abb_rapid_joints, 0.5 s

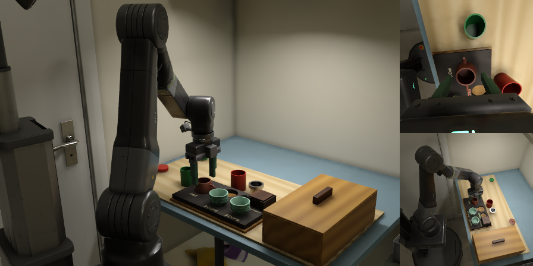R joints -37 27 101 0 52 -62, 423 191 77, 0 0 -100, 99 15 0, 69. Torso joints 397. Base. Camera -339 -805 641, 57 76 -32, 79 -61 -3
MoveAbsJ [-36.7,27.1,101.1,0.2,51.7,-61.8], vmax, fine, tool0;
g_MoveTo 69.2;
Set_torso [396.7];
Set_base [0.0,0.0,0.0];

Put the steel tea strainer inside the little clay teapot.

MoveAbsJ [-25.2,29.0,90.8,0.4,60.1,-70.7], vmax, fine, tool0;
g_MoveTo 63.2;
Set_base [0.1,0.1,0.0];
